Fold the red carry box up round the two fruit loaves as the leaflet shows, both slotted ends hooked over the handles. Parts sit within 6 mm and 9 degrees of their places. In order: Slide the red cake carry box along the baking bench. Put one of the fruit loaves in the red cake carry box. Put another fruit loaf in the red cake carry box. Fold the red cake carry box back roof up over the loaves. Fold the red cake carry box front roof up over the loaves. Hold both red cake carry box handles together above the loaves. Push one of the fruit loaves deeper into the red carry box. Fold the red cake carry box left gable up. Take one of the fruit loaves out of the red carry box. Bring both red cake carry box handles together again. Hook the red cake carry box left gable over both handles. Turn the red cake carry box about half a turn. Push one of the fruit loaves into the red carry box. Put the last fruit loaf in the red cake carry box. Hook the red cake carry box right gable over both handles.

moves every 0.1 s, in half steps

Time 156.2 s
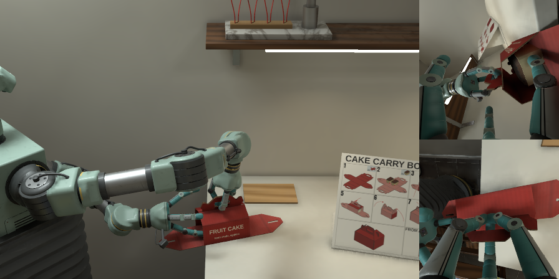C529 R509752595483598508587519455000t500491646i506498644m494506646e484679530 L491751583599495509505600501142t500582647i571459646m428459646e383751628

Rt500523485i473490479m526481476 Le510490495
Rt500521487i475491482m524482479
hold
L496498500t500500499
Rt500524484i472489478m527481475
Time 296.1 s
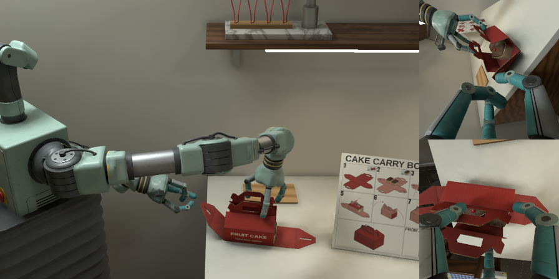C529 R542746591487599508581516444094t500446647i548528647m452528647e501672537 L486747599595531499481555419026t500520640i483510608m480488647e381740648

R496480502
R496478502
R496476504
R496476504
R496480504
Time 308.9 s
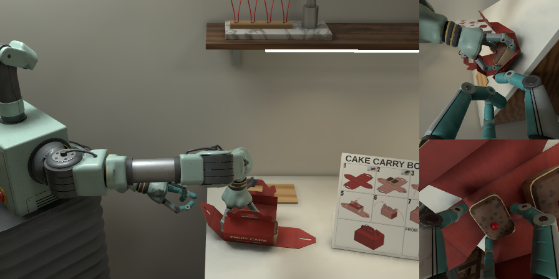C529 R522768591500600501535500406086t500449647i544526647m456525647e502677530 L487747599595531499481555419026t500520640i483510608m480488647e381740648

R498468502
R498444502
R496422504
R496404504
R498390504
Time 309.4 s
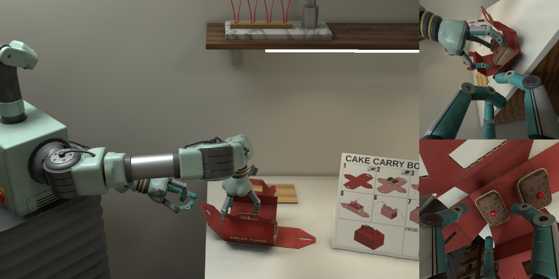C529 R522755592501600501535500406086t500449647i544526647m456525647e502670529 L487747599595531499481555419026t500520640i483510608m480488647e381740648

R502380502
R506372496498498500500
R515372483498492500500
R521376467498484500500
R531394440500470500500
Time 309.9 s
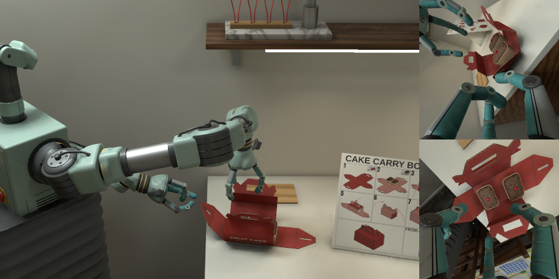C529 R525730589501600500540500408086t500449647i544526647m456525647e500657524 L487747599595531499481555419026t500520640i483510608m480488647e381740648

R536414417500456500500e486454441
R544430399498446500500e485464431
R544438395498442500500e487480431
R537448409498448500500e490494441
R528460428498460500500e493502455
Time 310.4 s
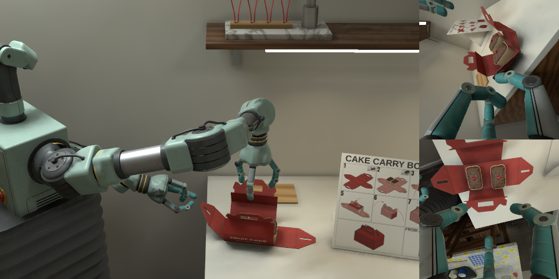C529 R534717569501600501570500429086t500449647i544526647m456525647e497651510 L487747599595531499481555419026t500520640i483510608m480488647e381740648

R515474455498474500500
R506486478
hold
hold
hold
hold
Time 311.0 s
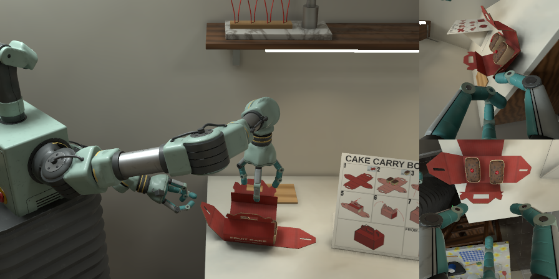C529 R535715565500600500576500435086t500449647i544526647m456525647e496651506 L487747599595531499481555419026t500520640i483510608m480488647e381740648

Lt500504502i503498506m496498501
Lt500526507i524486530m477487504
Lt500553505i568461541m449471498
Lt500570492i595446522m435462484
Lt500558484i584452498m451472483
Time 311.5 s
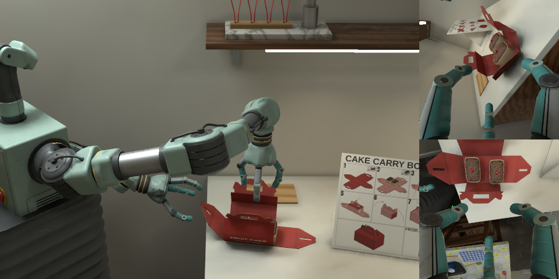C529 R535715565500600500576499435086t500449647i544526647m456525647e496651506 L487747599595531499481555419138t500582643i555468650m426457644e381740648

Lt500537482i556468479m471483483
Lt500517489i527484482m486492489
Lt500508494i513492489
hold
Rt500501500i499499500m501500500 L504494498498502500500m498499498
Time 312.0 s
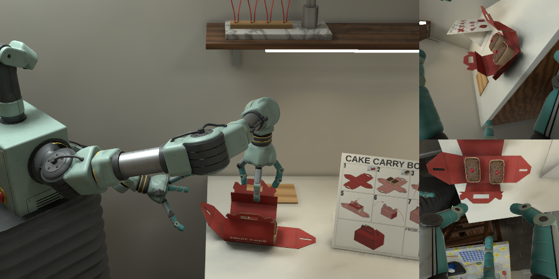C529 R535715565500600500576500435086t500449647i544526647m456525647e496651506 L487747599595531499481555419142t500609627i594446630m405445629e381740648

Rt500510499i488493498m512494498 L518488497496504498500
Rt500503500i497498500m503499500 L537478495494506496500
Rt500509499i489494499m511494499 L557470494492508493500
Rt500499501i503501501m498501501 L571464491490510493500
Rt500499500 L579462490488512493500e558452496
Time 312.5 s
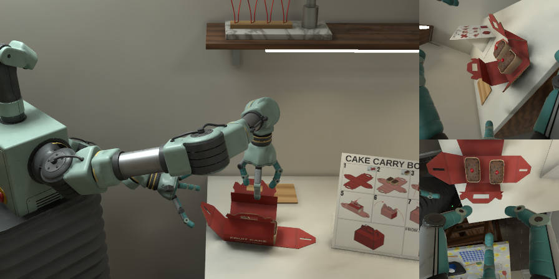C529 R535715565501600500576499435069t500456647i536521646m464521647e496651506 L497742597596528493479552417142t500609627i594445630m404445628e386736648

L579466490490512493500e559452490
L577472490492510493500e555456484
Ri501501500 L573482490494508494500e552462476
R496496500 L571488489496506494500
L569494489498506496500
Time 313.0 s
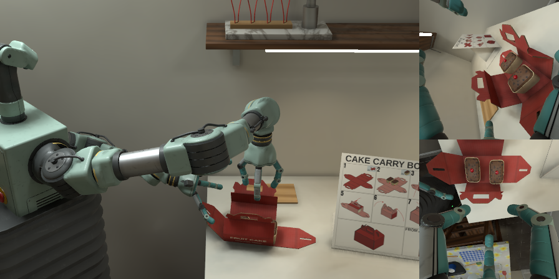C529 R535715565501600500576499435075t500454646i540523647m461523647e496651506 L513738595596523485476549416142t500609627i594445630m404445628e397728644

L569496489500506496500
L563498491500506496500
L551498492
L533498494
L516496497
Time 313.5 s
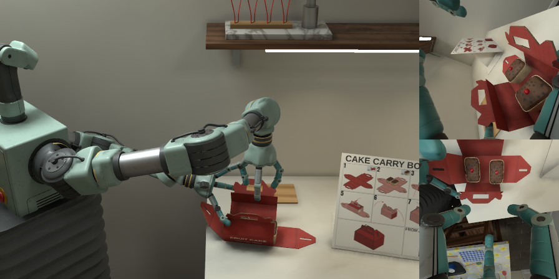C529 R536715565500600500576500435076t500454646i540523647m461523647e496651506 L525739593596521482474549417142t500609627i594445630m404445628e405723637

hold
hold
hold
hold
hold
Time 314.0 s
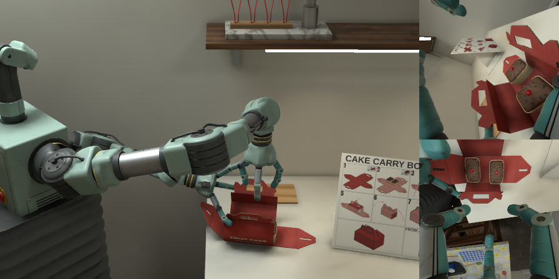C529 R536715565501600500576499435076t500454646i540523647m461523647e496651506 L525739593596521482474549417142t500609627i594445630m404445628e406723636

hold
hold
L494498498t500496503i496503503m505502503
L490500495t500488510i489507509m512507509
L488502495500500502500i489507508
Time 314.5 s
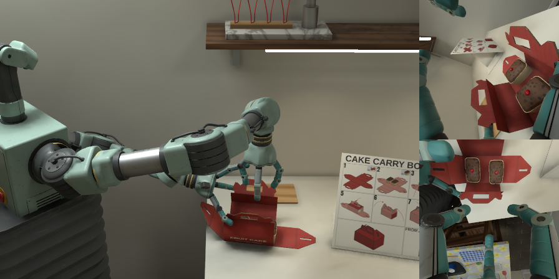C529 R536715565500600500576500435076t500454646i540523647m461523647e496651506 L525739593596521482474549417142t500602633i588449635m411449634e406723636

L488502495t500488509i490506507m511506508
L488500497t500500499i492504506m509505507
L488498499500500502500t500503497i490506507m511506508
L488498499i490505507m510506507
L490498501500500502500t500493504i494504503m507504503
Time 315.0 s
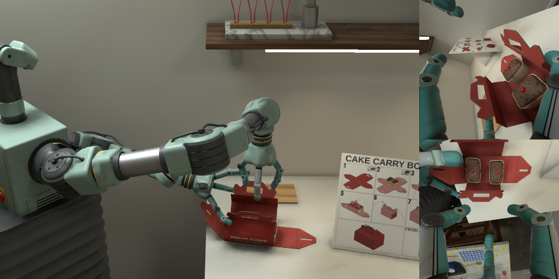C529 R536715565500600500576500435076t500454646i540523647m461523647e496651506 L523740592596523482473549417142t500600634i574457645m425457644e405724637

L490500501t500480510i479512506m521512506
L490500501502500502500t500467513i461523506m539523506
L490500501t500462511i454526503m546526504
L490498501502500502500t500468508i464521500m537521501
L490498501500500502500t500481504i485508497m516509497e503488508
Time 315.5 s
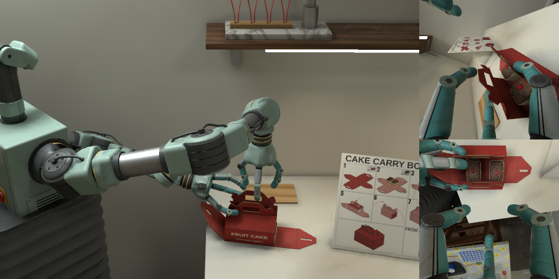C529 R536715565500600500576500435076t500454646i540523647m461523647e496651506 L522740593595524483472549417061t500554651i526485650m473484651e404724638

L490498501500500502500t500484498i487508490m515509489e506488506
L492498501500500502500t500484493i498501493m503502492
L492500499t500491494i504497497m496498497
L492498499500500502500t500498497i510494502m490495502
L494498500t500495500i504498504m495498504
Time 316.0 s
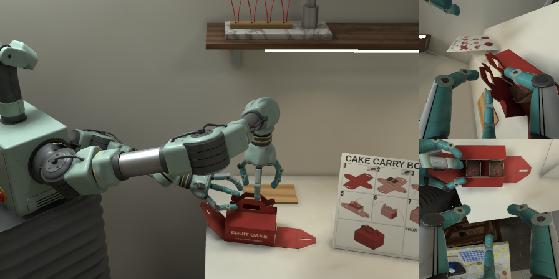C529 R536715565500600500576500435076t500454646i540523647m461523647e496651506 L521741593595526483472548417051t500540645i526485644m474485644e404723640

Lt500520506i541477505m459477505
Lt500535504i530483506m471483506
Lt500538500i534480499m467481499
Lt500523496m484491496
Lt500510497i511494497m489494497
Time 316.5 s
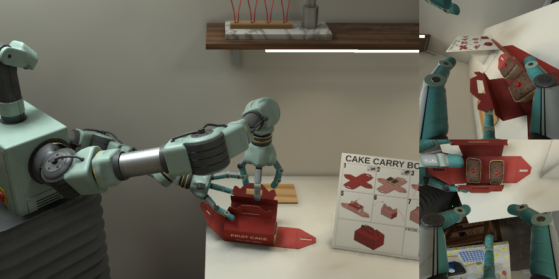C529 R536715565500600500576500435076t500454646i540523647m461523647e496651506 L521741593595526483472548417133t500577649i564463649m436463649e404722640

Li505497498
hold
Lm499499499
Lt500501500
Li501500500m499499500
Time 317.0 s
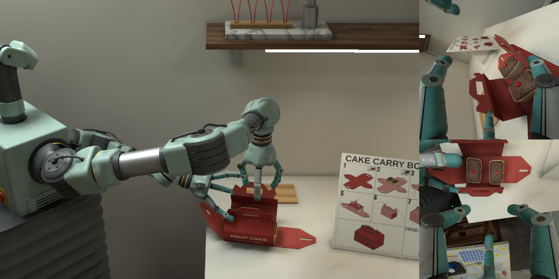C529 R536715565500600500576500435076t500454646i540523647m461523647e496651506 L521741593595526483472548417142t500580647i569460648m431460647e404722640

hold
Lm499500500
hold
hold
hold
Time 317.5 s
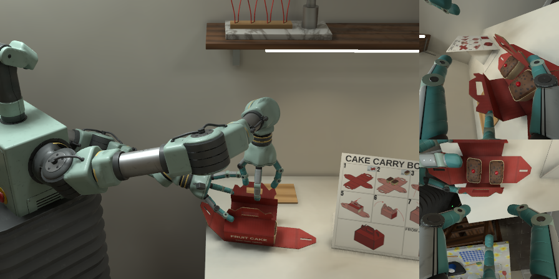C529 R536715565500600500576500435076t500454646i540523647m461523647e496651506 L521741593595526483472548417142t500581647i570460648m430460647e404722640

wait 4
Li501499499
Lt500501499m499499499
hold
hold
hold
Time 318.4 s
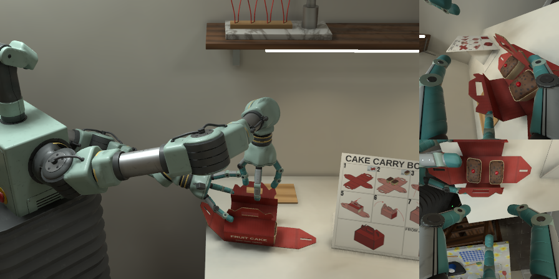C529 R536715565500600500576500435076t500454646i540523647m461523647e496651506 L521741593595526483472548417142t500582646i571459647m429459646e404722640

hold
hold
hold
Lt500499500i499500500m501501500
L496498500t500490500i492505500m509505500
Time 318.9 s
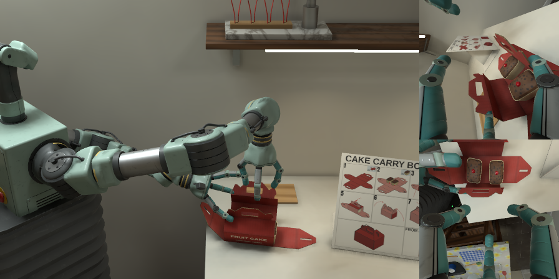C529 R536715565500600500576500435076t500454646i540523647m461523647e496651506 L521741593595526483472548417142t500581646i570459647m430459646e404722640

L496500498t500487500i490506500m511507500
L494500498500500502500t500488500i491506499m511506500
L494500498t500492500i491505499m510506500
Lt500494500i490505500m511506500
L494500500502500502500t500495500i489506500m511506500
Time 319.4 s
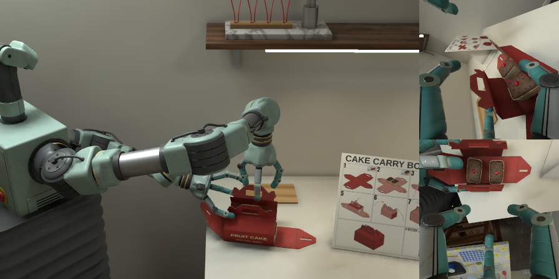C529 R536715565500600500576500435076t500454646i540523647m461523647e496651506 L521742592595527483471548417110t500565647i554469647m447469646e404722640

L494500500t500494500i489506500m511506500
L494500500t500493500i490506500m511506500
L494500502500500502500t500492500i489506500m501501500
L494500502t500491500i489506500m497499500
L494500502500500502500t500491500i490506500
